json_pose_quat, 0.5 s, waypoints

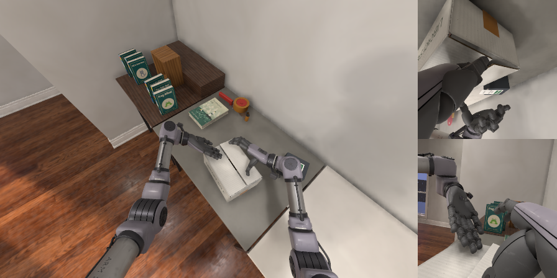R 538 -135 167, 1 70 -71, 74 47 48, 96, tips 17 -38 106, 29 132 104, 5 133 105, -19 133 102, -45 125 82. L 624 -39 228, 24 -93 27, 36 35 87, 30, tips 56 -104 74, 30 -144 97, 5 -154 102, -20 -144 98, -44 -123 85. Base. Head 0 58. Camera 229 0 837, 53 0 -85, 0 -100 0
{"right": {"position": [0.538, -0.135, 0.167], "rotation": [0.148, -0.376, -0.845, -0.351], "gripper": 0.096, "thumb": [0.017, -0.038, 0.106], "index": [0.029, 0.132, 0.104], "middle": [0.005, 0.133, 0.105], "ring": [-0.019, 0.133, 0.102], "little": [-0.045, 0.125, 0.082]}, "left": {"position": [0.624, -0.039, 0.228], "rotation": [0.794, 0.566, 0.206, -0.077], "gripper": 0.030, "thumb": [0.056, -0.104, 0.074], "index": [0.030, -0.144, 0.097], "middle": [0.005, -0.154, 0.102], "ring": [-0.020, -0.144, 0.098], "little": [-0.044, -0.123, 0.085]}, "base": [0.000, 0.000, 0.000], "head": [0.000, 1.012]}

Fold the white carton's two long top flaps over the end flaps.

{"right": {"position": [0.549, -0.155, 0.213], "rotation": [0.147, -0.378, -0.842, -0.355], "thumb": [0.017, -0.039, 0.106], "middle": [0.005, 0.133, 0.106]}, "left": {"position": [0.609, -0.013, 0.276], "rotation": [0.793, 0.568, 0.207, -0.076], "gripper": 0.032, "index": [0.031, -0.148, 0.089], "ring": [-0.020, -0.145, 0.097], "little": [-0.044, -0.124, 0.084]}, "head": [0.003, 1.013]}
